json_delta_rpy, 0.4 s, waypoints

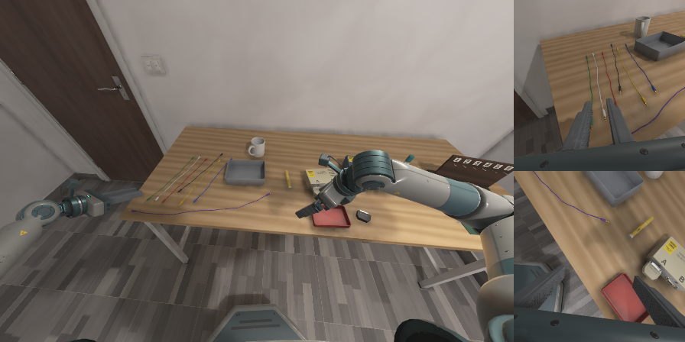R 471 -211 170, 32 20 -92, 64 -76 6, 128. L 596 482 102, 71 -44 -55, -48 -87 8, 27. Base. Camera 135 -3 673, 70 -3 -71, -4 -100 0

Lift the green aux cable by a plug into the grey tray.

{"right": {"position": {"x": 0.0, "y": 0.2, "z": 0.0}}, "left": {"position": {"x": -10.6, "y": 33.3, "z": -38.4}, "rotation": {"roll": 7.6, "pitch": 4.8, "yaw": -2.3}}, "base": {"forward": -0.3, "left": 0.1, "turn_left": 0.0}}
